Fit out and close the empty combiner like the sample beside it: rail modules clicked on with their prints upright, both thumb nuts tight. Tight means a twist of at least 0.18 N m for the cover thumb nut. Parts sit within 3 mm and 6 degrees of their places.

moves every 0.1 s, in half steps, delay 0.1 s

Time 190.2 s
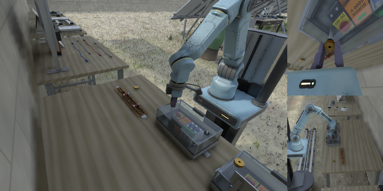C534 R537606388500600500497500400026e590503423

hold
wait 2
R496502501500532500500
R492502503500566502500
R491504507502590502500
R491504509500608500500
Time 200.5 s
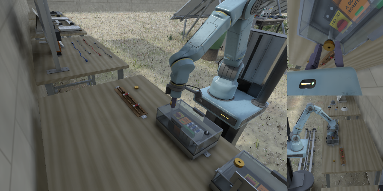C534 R538606387500600500515500401036e592504421

R516500504500386500500
R515500508500390498500
R510498512500388498500
R506498513500392500500
R502500512500402500500
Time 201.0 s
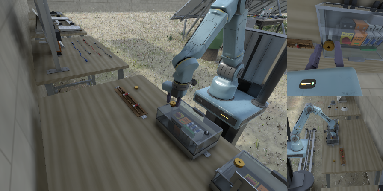C534 R541606390500600500592500461036e588502429

R501500510500422500482
R499500506498454500500
hold
R500500500500498500500
R500500500
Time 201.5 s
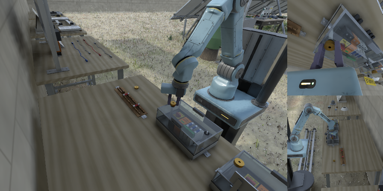C534 R540606391500600500599500489026e587501433

hold
hold
R500500500500500500490
hold
hold
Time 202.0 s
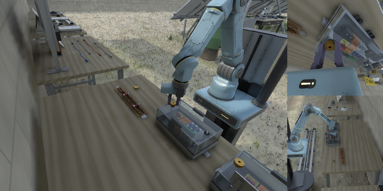C534 R540606391500600500599500489026e586501433

hold
hold
R500500498500532500500
R499500494500566498500
R495500493502588498500
R493502493500604500500
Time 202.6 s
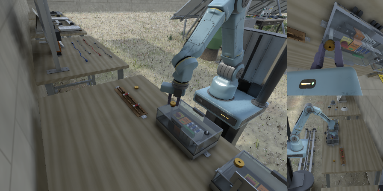C534 R540606390500600500582500442026e588502429

R491502493500612500500
R488502496500612500500
R488502498500612500500
R488502502500614500500
R487502504500612500500
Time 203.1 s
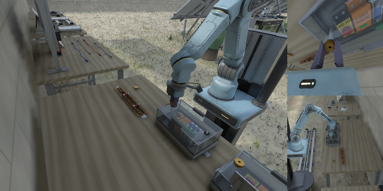C534 R537606388500600500491500400026e591503421

R487502508500612500500
R488502510500612500500
R490502513502610500500
R492502515502610500500e518512462
R493504517502612500500
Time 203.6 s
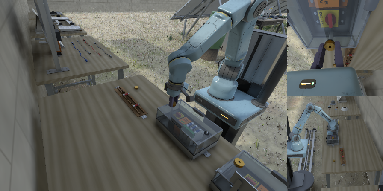C534 R534606390500600499409500458026e595506413

R497504520502612500500
R499504520502610500500
R503504521502610500500
R505504519502610500500
R507504519502610500500
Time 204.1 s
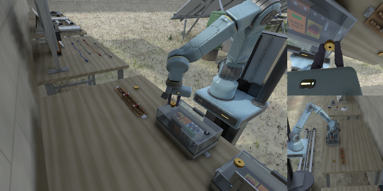C534 R534606393500600499418500557026e601510404

R510504518504612501500
R512504516504612501500
R512504514504610501500
R512504512504596501500
R509504509504576501510
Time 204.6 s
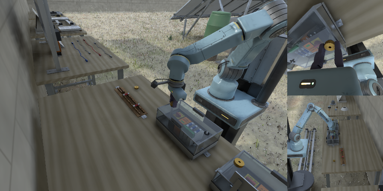C534 R537606394500600499492501600026e609517392

R507504509504544501500
R503504507502514500500
hold
R500500502502494498500
R495500505502468498500
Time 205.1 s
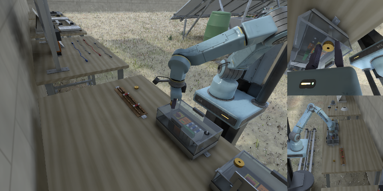C534 R538606395500600500510500599036e610519389

R491500507500438500500
R487498504498412500500
R486498496498394498500
R485500490500388498500
R486500488500386500500
